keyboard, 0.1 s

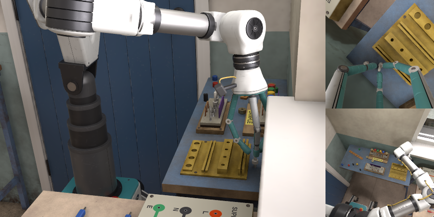R 185 520 890, 8 99 -14, -1 14 99, 18, tips 0 -15 200, 13 8 200, -13 8 199. Base. Camera 569, -3 41 91, 100 7 0

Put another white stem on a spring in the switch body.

-
